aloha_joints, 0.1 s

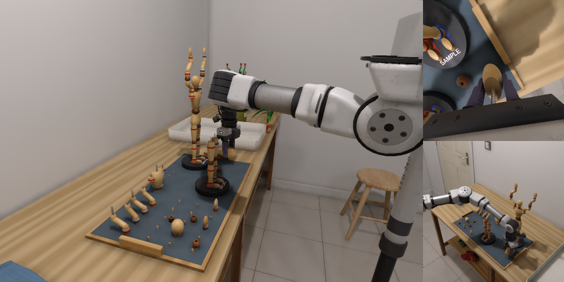R joints 16 94 110 68 77 73 -62, 657 -470 63, -2 0 -100, -33 -94 1, 35. Torso joints 669. Base. Camera 395 523 486, 30 -89 -34, -94 -33 1
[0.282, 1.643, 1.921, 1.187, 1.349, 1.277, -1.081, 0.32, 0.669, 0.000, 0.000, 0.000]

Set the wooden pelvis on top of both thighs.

[0.184, 1.714, 1.882, 1.328, 1.333, 1.310, -0.968, 0.23, 0.669, 0.000, 0.000, 0.000]
